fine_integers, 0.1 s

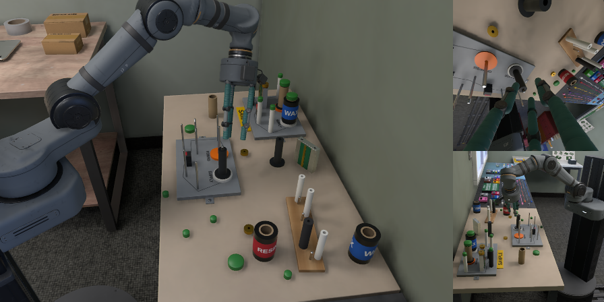R 548 -145 151, -40 -32 -86, 62 -79 0, 43. Base. Camera 11 -723 718, 52 58 -62, 75 -66 0
54798,-14543,15087,27122,9364,-7498,4301,0,0,0

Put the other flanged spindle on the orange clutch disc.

55875,-14921,15091,26762,11684,-7141,4304,-20,15,2
